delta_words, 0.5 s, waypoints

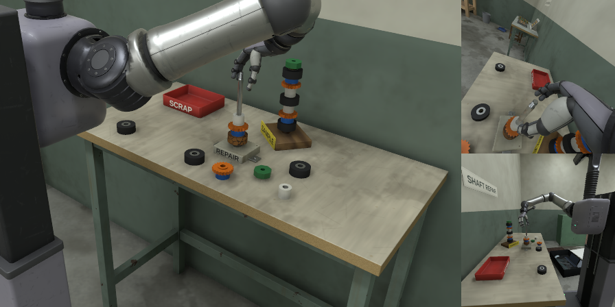R 47 403 1086, -32 94 -13, -39 0 92, 60, tips 13 3 105, 20 75 105, 5 76 105, -8 34 55. Base. Camera 1396, 2 48 87, 100 -4 0

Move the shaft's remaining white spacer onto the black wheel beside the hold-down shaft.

R left 3 down 93 near 2 tipaway 0 open 1t500500500i500500500m500500500r500500500 B500500500
